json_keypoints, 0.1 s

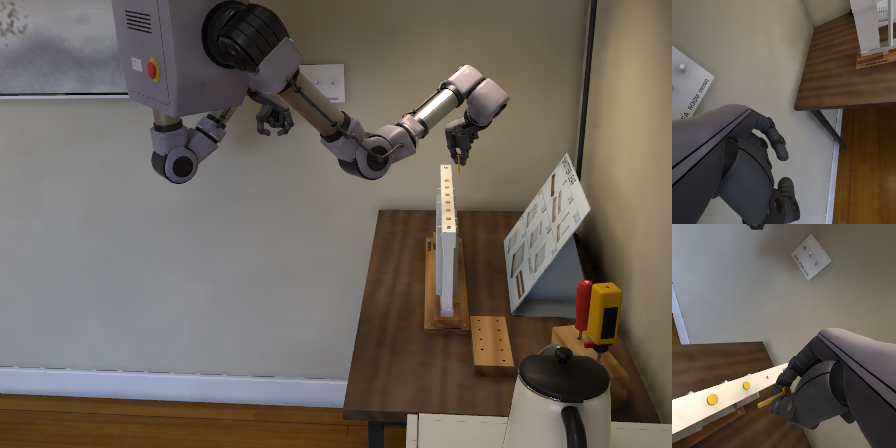R 620 -186 296, 24 12 -96, 15 98 16, 0, tips 14 39 124, 21 53 125, 5 44 65, -12 42 58, -27 39 53. L 370 286 306, -12 5 -99, -99 0 12, 9, tips 15 -29 108, 22 -63 109, 5 -43 74, -11 -40 66, -27 -37 60. Base. Camera -661 -1457 853, 54 76 -37, 81 -59 -3
{"right": {"points": [591.5, -200.8, 411.6, 618.5, -195.7, 294.3, 621.5, -176.2, 297.5], "thumb": [14.4, 39.2, 124.3], "index": [20.9, 52.9, 125.4], "middle": [5.0, 44.3, 64.7], "ring": [-11.6, 41.5, 58.4], "little": [-27.5, 39.1, 53.1]}, "left": {"points": [385.0, 279.6, 425.4, 355.7, 285.8, 308.2, 384.5, 285.8, 304.7], "thumb": [15.4, -29.3, 107.8], "index": [22.4, -63.1, 109.3], "middle": [5.0, -43.3, 73.8], "ring": [-11.3, -40.1, 66.0], "little": [-27.0, -37.4, 59.5]}, "base": [0.0, 0.0, 0.000]}

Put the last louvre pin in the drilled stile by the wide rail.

{"right": {"points": [611.3, -150.1, 417.1, 634.9, -150.3, 299.0, 637.6, -130.1, 301.3], "thumb": [16.0, 45.7, 122.4], "index": [20.0, 46.5, 123.3], "middle": [5.0, 44.4, 64.6], "ring": [-11.5, 42.0, 57.9], "little": [-27.3, 39.5, 52.6]}, "left": {"points": [384.9, 279.7, 425.4, 355.6, 285.7, 308.3, 384.4, 285.7, 304.6], "index": [22.3, -63.2, 109.3], "middle": [5.0, -43.5, 73.1], "ring": [-11.4, -40.1, 65.3], "little": [-27.3, -37.3, 58.9]}, "base": [0.2, -0.2, 0.000]}
